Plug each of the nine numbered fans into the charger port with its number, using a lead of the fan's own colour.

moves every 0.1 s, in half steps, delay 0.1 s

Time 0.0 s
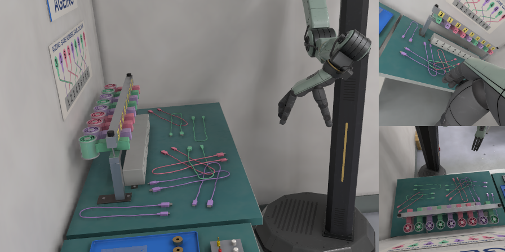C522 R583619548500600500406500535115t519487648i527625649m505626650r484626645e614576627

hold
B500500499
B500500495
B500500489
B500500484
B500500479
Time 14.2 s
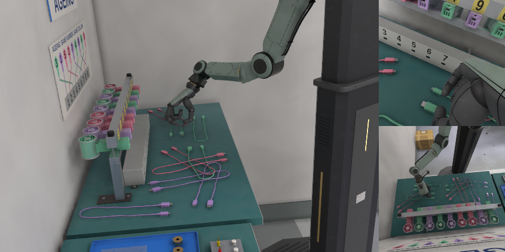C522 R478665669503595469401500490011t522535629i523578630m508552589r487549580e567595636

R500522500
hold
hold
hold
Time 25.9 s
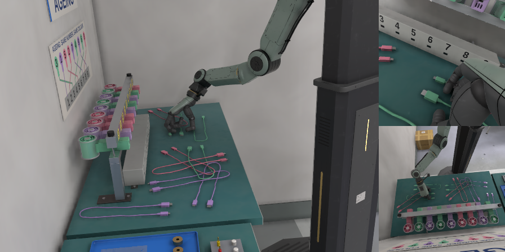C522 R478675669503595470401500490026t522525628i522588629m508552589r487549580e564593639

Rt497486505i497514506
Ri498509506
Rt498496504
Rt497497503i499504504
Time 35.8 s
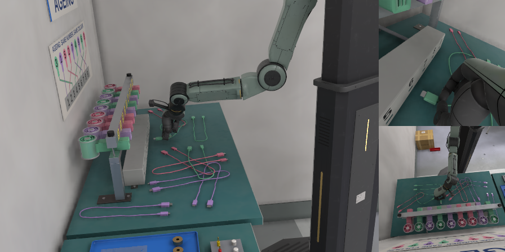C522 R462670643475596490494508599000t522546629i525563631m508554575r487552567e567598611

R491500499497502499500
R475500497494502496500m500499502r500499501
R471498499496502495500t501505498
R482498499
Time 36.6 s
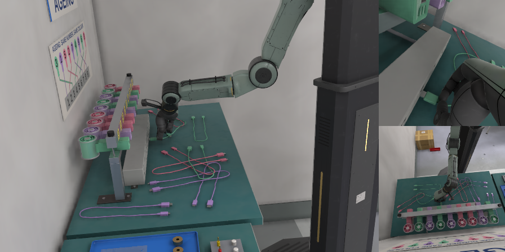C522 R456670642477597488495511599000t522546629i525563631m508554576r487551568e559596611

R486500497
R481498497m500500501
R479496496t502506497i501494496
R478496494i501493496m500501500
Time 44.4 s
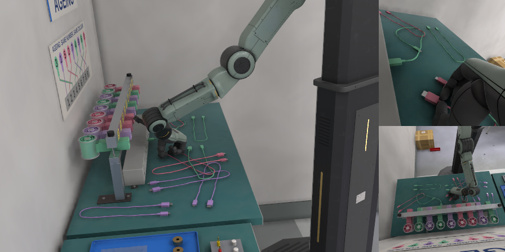C522 R467675614477595521568500574000t523544628i525567631m507552589r487548580e535581594

Rt500504499i500496498m500500497r500500498
Rt500503499i500497498m501500496r500500496
R500496500
R502488499m500500497r500500497
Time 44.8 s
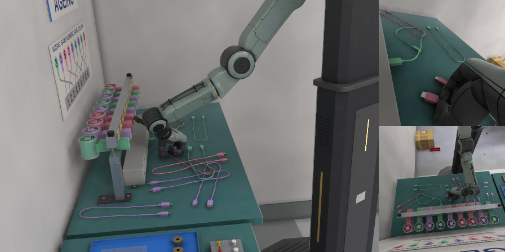C522 R467675614478595521568500574000t523546628i525565630m508552586r487548577e535581594

R502482499m500500497r500501498
R500482500m500500497r500501497
R500480500m500500497r500501497
R500482500m500500497r500501497
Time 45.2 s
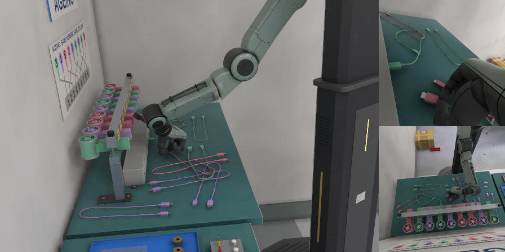C522 R467672614477595520568500574000t523546628i525565630m508553583r487549574e538583594

R501490502m500500497r500501497
Rm500501498
Rm500501498
hold
R500496500
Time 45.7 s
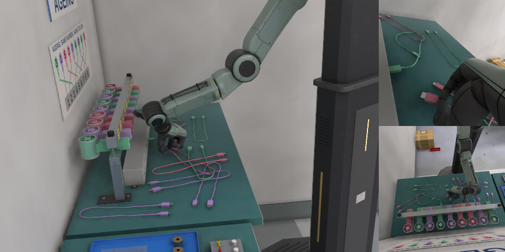C522 R467670614478595521568500574000t523546628i525565630m508553579r487550570e540584595

R500480500
R501464502500496500500
R500466511498484501500
R504480520496472502500
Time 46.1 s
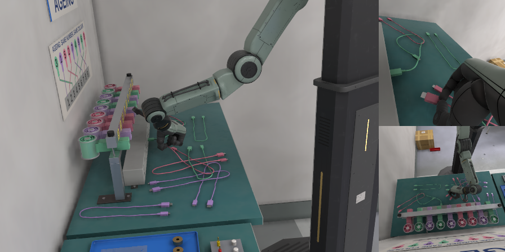C522 R467665614477595520567500574000t523546628i525565630m508554579r487550570e542586595

R506490526496468502500m500500501
R505498526497466499500m500499502r500500501
R502502525497466499500r500499502
R501504523496466502500
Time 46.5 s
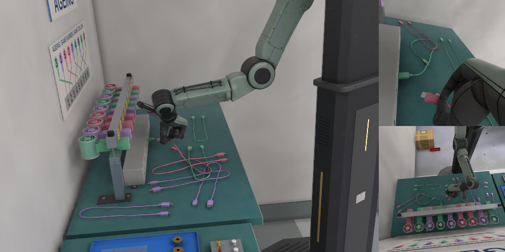C522 R467663619474596511548503588000t523546628i525565630m508553579r487550570e554593599

R503504523496466502500m500500501
R504504524498464501500
R500506526497464499500
R495510524497468499500m500500499r500501499
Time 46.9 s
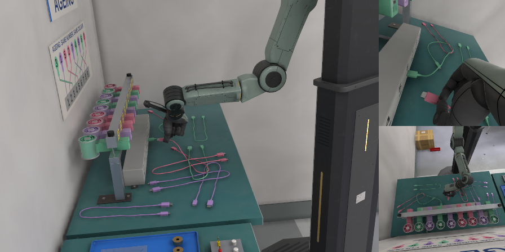C522 R467663624472596502523505597000t523546628i525565630m508553581r487549572e565598604

R484518518498474501500
R472526512498482501500
R471526508r500500499
R475520502500498500500
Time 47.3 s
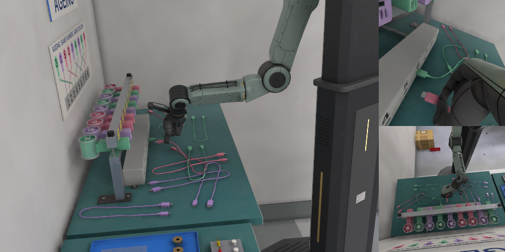C522 R464667627474596494503507600000t523546628i525565630m508553580r487550571e567599606

R487512499r500499500
Rm500500501r500500501
hold
Rm500501500r500501500
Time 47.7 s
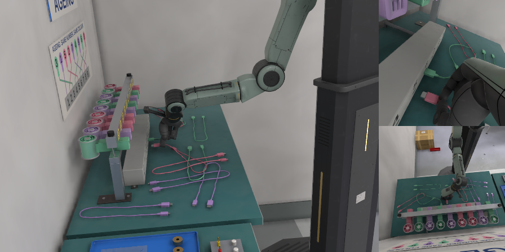C522 R461670627474596494502507600000t523546628i525565630m508553580r487550571e563597606

Rm500501499r500500499
Rm500501498
R498500501r500500499
R491500499500496506500
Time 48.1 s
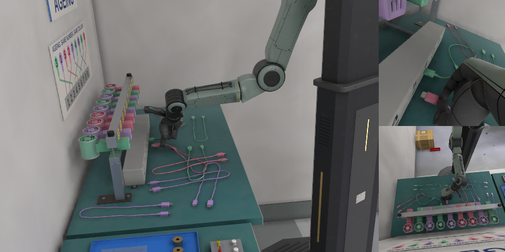C522 R461670627474596494502507600000t523546628i525565630m508554580r487550571e563597606

R483498501500494511500
R485500500499496507500
R489500500499498503500
R491500499
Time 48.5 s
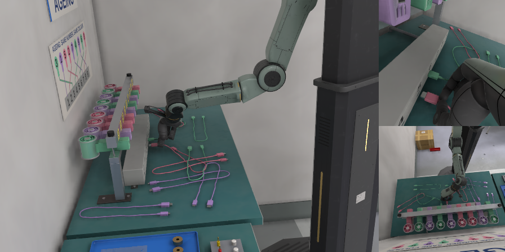C522 R458670627470595493499507600000t523546628i525565630m508554579r486550570e564598606

R491498499
R489498500
R488500498
R486500497m500500499r500500499
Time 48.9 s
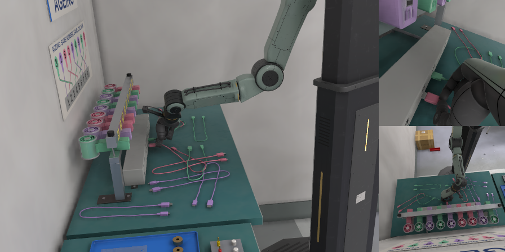C522 R456670627469595493499507600000t522546628i525565630m508554579r486550570e562597606

R481498497m500499500
R476496495m500499501r500500501
R476498495m500499502
R481498495m500500503r500499503
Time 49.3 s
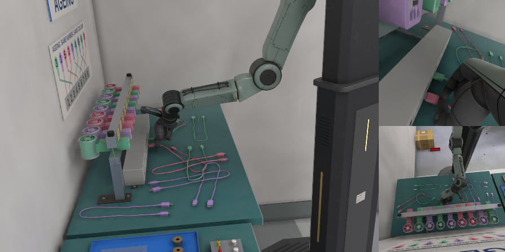C522 R454670627470595493499507600000t522546627i525565630m508553579r487550570e560596606

hold
R490498498m500500502r500499502
R498498501
R501498502m500500501r500500501
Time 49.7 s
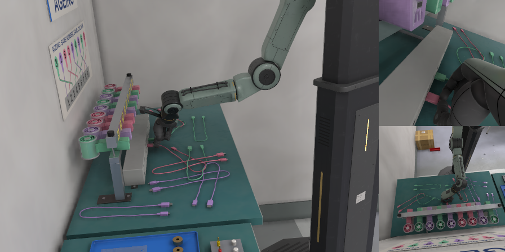C522 R454670627469595493499507600000t522546627i525565630m508553581r487549572e559596606

hold
R503500501
hold
hold
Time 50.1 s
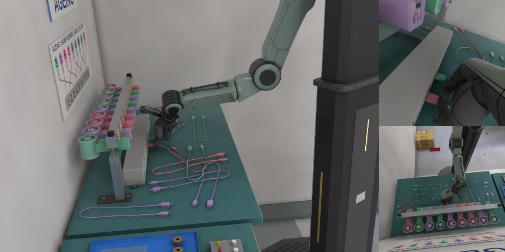C522 R454670627469595493499507600000t523546628i525565630m508553582r487549573e560596606

R500500500t500502499i501497499m500500498r500501498
Rr500501497
Rt500499500i500501500m499500500r500500499
Rt500492501i499509500m499500505r500498505
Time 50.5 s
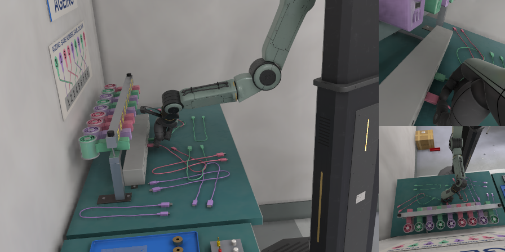C522 R454670627469595493499507600000t523546628i525565630m508553581r486550571e560596606

Rt500488501i498514500m500500508r500498508
Ri498513501m500500503
Rm500500503r500500504
Rm500500503
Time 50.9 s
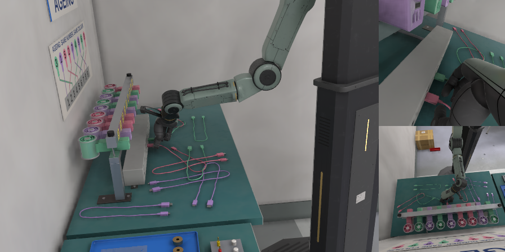C522 R454670627469595493499507600011t523535629i523578630m508553587r487548579e560596606

Rm500500503
R500498500
R504490500
R509482501
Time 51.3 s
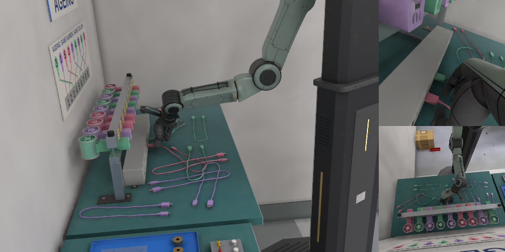C522 R454670627469595493499507600013t523534629i523580631m508552589r487548580e560596606

R515470500500498500500
R522464501500496500500
R527466502501486497500
R526470500502472495500
